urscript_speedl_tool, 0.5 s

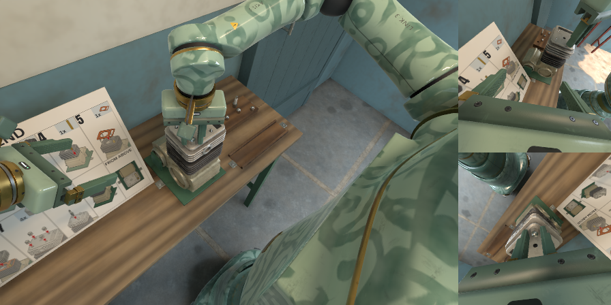R -14 445 322, 0 100 0, -99 0 -16, 23. L -201 434 240, 46 58 67, 83 -1 -56, 110. Base. Camera 1457, 12 83 55, 99 -15 0

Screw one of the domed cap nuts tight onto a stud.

speedl(in_tool([0.000, -0.001, 0.000, 0.00, 0.00, -1.54]), a=5) # right
rq_move(201) # right
speedl(in_tool([0.000, 0.000, 0.000, 0.00, 0.00, 0.00]), a=5) # left
rq_move(0) # left
set_base([0.000, 0.000, 0.000])
